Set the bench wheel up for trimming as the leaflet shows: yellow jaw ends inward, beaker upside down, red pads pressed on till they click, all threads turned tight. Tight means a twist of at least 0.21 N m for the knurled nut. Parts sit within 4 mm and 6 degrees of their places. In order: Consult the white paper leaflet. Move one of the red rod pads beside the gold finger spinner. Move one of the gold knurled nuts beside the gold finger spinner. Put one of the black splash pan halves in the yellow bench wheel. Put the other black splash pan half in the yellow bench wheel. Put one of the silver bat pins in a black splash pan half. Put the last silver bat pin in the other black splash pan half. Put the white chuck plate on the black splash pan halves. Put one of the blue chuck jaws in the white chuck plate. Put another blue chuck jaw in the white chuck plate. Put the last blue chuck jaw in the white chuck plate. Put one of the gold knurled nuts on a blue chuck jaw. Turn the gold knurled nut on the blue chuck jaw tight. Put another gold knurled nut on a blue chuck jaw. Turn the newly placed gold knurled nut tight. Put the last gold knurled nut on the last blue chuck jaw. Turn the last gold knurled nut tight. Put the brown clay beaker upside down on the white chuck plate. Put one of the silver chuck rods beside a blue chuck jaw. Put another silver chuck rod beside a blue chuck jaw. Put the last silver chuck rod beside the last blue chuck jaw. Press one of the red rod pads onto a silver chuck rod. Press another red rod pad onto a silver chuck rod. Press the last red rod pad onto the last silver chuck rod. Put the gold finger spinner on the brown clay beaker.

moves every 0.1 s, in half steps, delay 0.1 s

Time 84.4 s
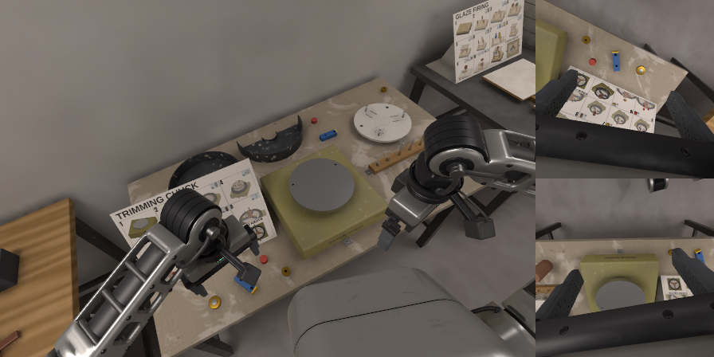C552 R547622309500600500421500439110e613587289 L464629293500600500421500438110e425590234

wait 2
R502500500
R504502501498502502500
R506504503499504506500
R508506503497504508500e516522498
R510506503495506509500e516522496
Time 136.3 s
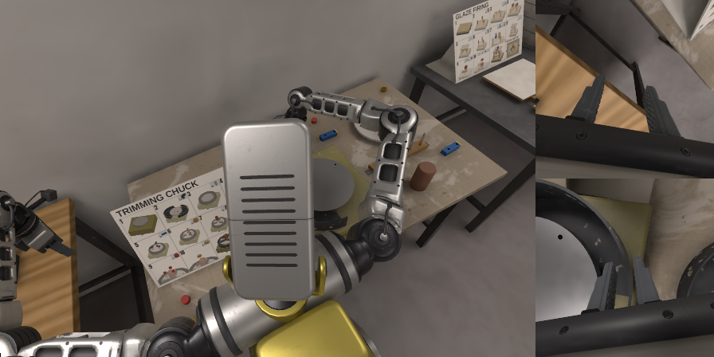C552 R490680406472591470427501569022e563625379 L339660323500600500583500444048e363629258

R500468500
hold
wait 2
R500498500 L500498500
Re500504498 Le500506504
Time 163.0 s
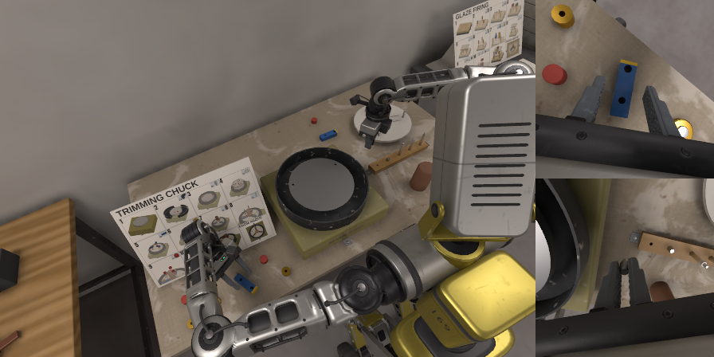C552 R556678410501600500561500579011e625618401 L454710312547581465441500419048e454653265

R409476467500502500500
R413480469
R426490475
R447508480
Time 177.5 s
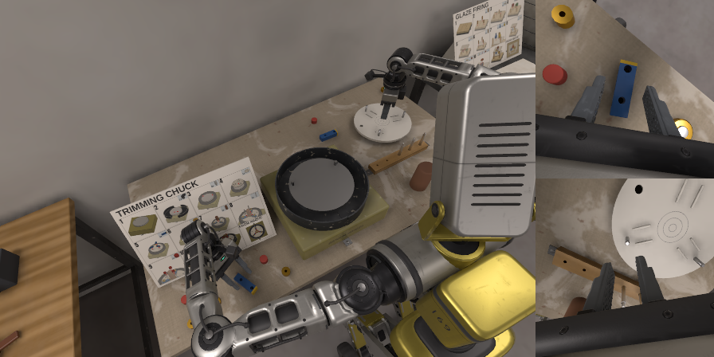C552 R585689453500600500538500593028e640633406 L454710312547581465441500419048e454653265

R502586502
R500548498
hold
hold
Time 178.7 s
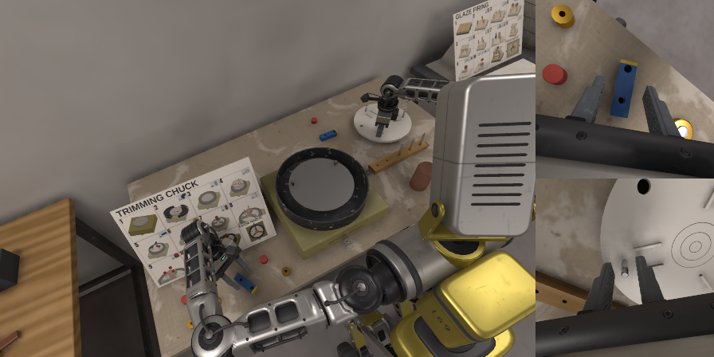C552 R584711453500600500538500593028e639642408 L454710312547581465441500419048e454653265

hold
hold
R500500500500500500472
hold
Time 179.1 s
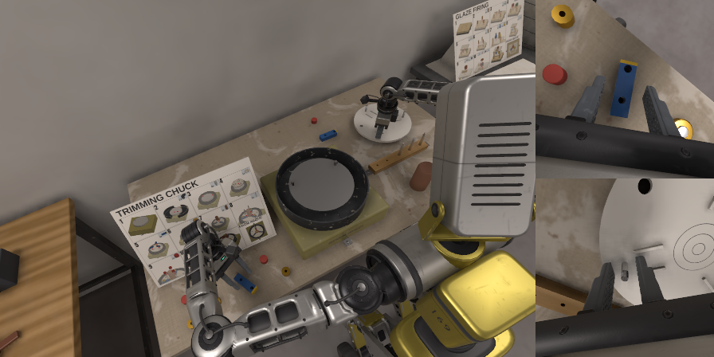C552 R585711453500600500538500593010e639642408 L454710312547581465441500419048e454653265

hold
hold
R500486500
R500448500
R498410502e501456492
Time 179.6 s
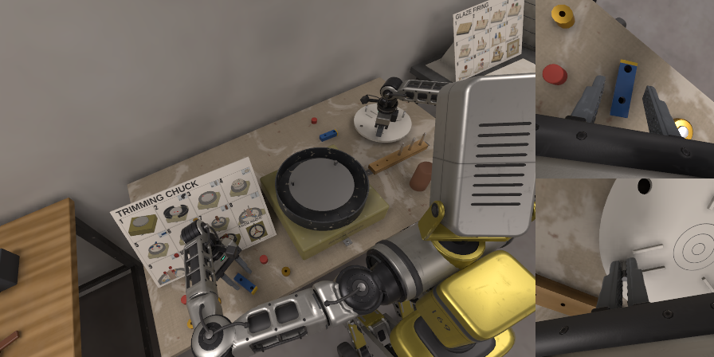C552 R585710453500600499538501593008e639641408 L454710312547581465441500419048e454653265

R498390502
R496398497
R491412489
R479428476504502498500
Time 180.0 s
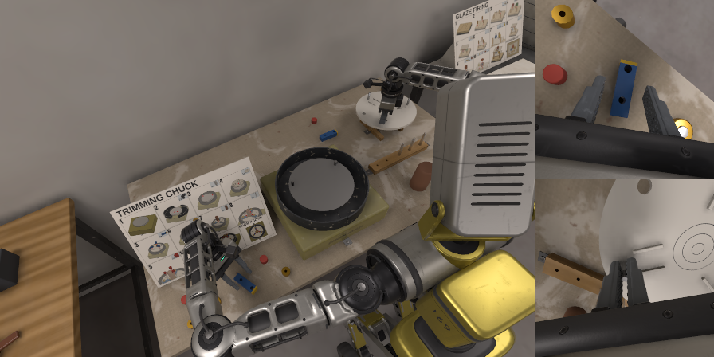C552 R584689452499600499538502592008e639632406 L454710312547581465441500419048e454653265

R463448460504504498500
R449466444502504500500
R441478433502504500500
R439484429
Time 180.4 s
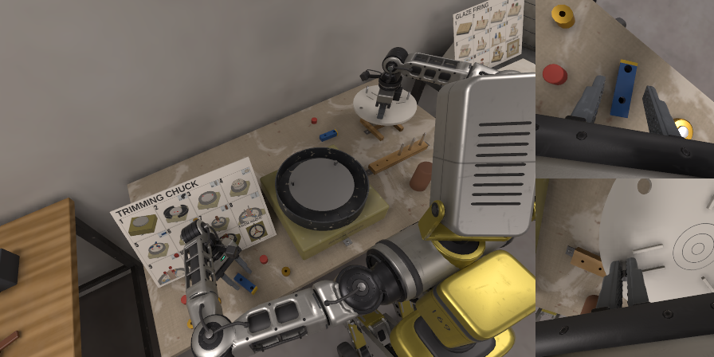C552 R575680443500600498541502591008e636627405 L454710312547581465441500419048e454653265

R436484427504504500500e471474494
R437486429502506500500e465474492
R437484429e459476493
R436484427502504498500e455478494
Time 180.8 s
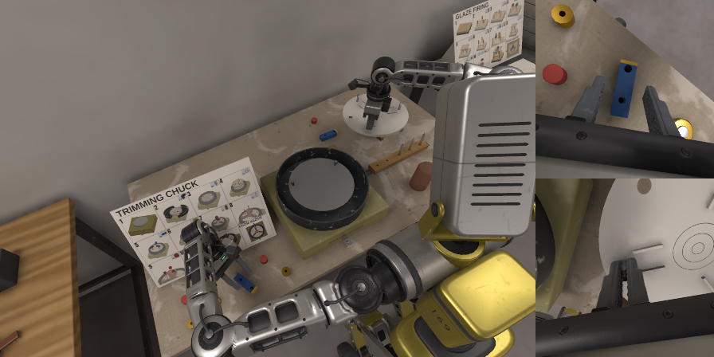C552 R562677427499600499544502590008e629623404 L454710312547581465441500419048e454653265

R436484427504504498500e452478490
R436486427504504500500e448478488
R437486429502504500500e446478485
R437484429502504500500
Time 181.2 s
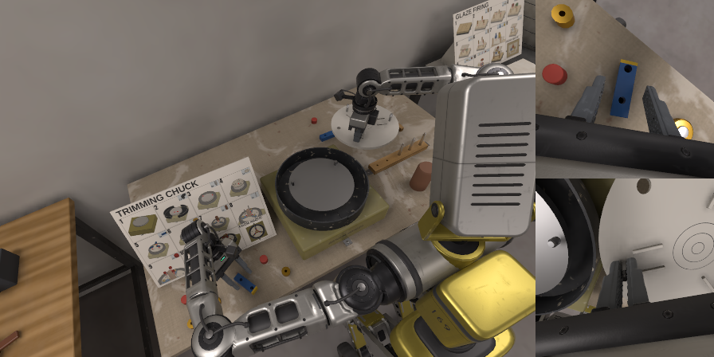C552 R548675412500600499547501588008e618619401 L454710312547581465441500419048e454653265

R437484429504504500500
R436484427504504500500
R436486427502506498500
R436486427
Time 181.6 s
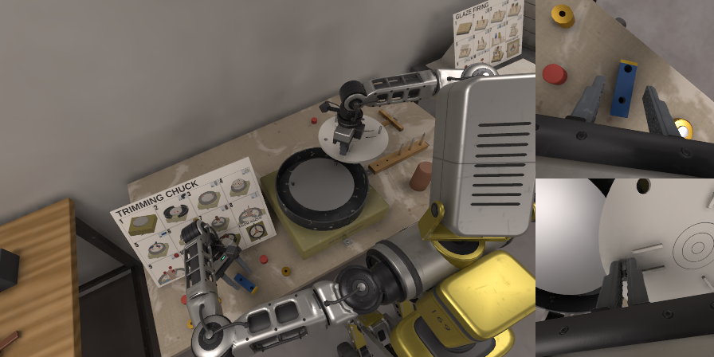C552 R535672396500600499550501587008e605616397 L454710312547581465441500419048e454653265

R439486429504504500500
R439484429504504500500
R436484427502504500500
R436486427502504500500
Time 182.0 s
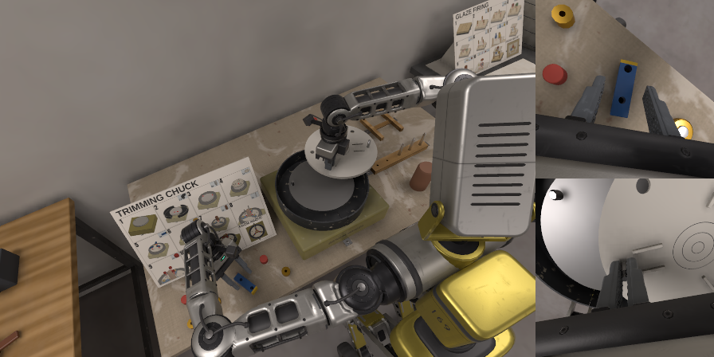C552 R521670381500600499553501585008e591614389 L454710312547581465441500419048e454653265

R439488429504506500500
R446494436
R458506451502502500500
R472524469502502500500
